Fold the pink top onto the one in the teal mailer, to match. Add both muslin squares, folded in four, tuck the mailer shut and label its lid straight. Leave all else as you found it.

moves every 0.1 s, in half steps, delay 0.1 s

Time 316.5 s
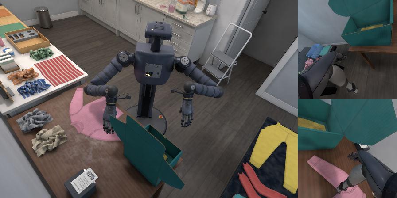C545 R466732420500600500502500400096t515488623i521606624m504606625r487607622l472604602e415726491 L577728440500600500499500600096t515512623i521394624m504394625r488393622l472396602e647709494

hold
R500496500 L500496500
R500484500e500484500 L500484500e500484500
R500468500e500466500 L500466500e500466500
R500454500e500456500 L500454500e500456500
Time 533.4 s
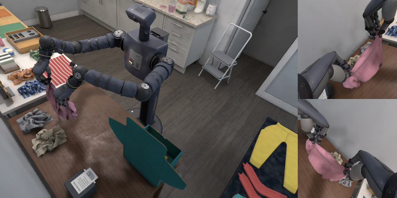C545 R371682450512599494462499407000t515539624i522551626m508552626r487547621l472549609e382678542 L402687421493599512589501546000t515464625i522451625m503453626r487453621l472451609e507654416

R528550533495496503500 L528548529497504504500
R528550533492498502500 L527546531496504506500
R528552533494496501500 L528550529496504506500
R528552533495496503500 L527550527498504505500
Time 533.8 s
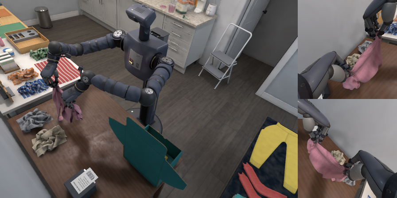C545 R377693456511599490464494407000t515539624i522551626m508552627r487547621l472549609e382688553 L408697427489599510589505544000t515464625i522451625m503452626r487453621l472451609e513660413

R529548535496496502500 L529546530497502504500
R531544536496496500500 L531542531497502504500
R531544536 L532542533499504503500
R530544537496498502500e506522555 L531544534499504503500e524518495
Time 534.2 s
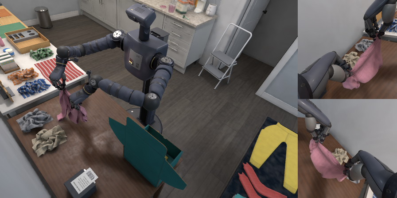C545 R383702462510599487467491406000t515539624i522551626m508552627r487547621l472549609e382694561 L413705433486599509590509543000t515464625i522450625m503452626r487453621l472451609e517665412

R530544537496498502500 L530542532499502503500
R532544537496496502500 L530542532499502503500
R532544537496496502500 L531542531497504504500
R531544536496496500500 L532542533497504504500
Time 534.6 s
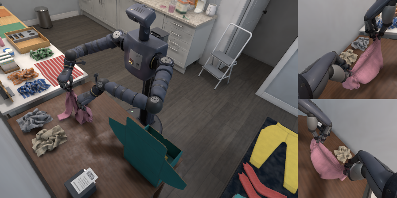C545 R390712471509598484469487406000t515539624i522551626m508552627r487547621l472549609e385699575 L420715441484598508591512540000t515464625i522450625m503452626r487453621l472451609e523671411

R531544536 L532542533499502503500
R530544537496498502500 L531542531499502503500
R531544536496496502500 L530542532499504503500
R531544536496496502500 L531542534497504504500
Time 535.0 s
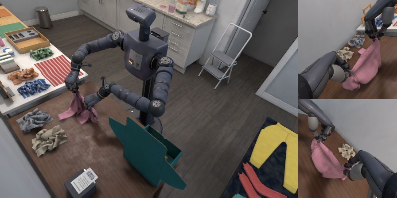C545 R396722478508598481470484406000t515539624i522551626m508552627r487547621l472549609e388703586 L426724448482598507591514538000t515464625i522450625m503452626r487453621l472451609e527678411

R531544536496496502500 L532542533497502504500e517528503
R532544537 L531542531499502503500e515526504
R531542536498496501500 L530538532499504503500
R531540536496496502500 L530538532497504504500
